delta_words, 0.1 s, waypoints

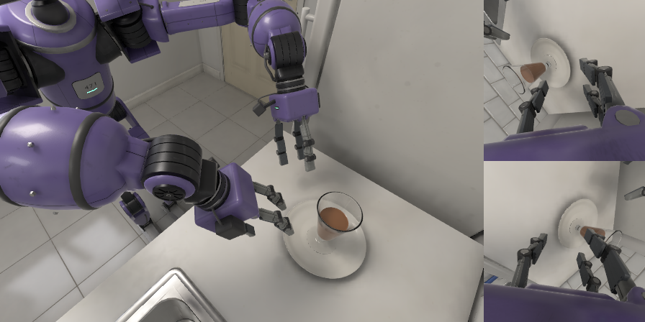R 41 455 215, 54 84 8, 83 -55 13, 70. L 139 456 383, 19 84 -51, -30 54 78, 70. Camera 595, -1 77 64, 100 1 0

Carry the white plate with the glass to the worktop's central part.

done
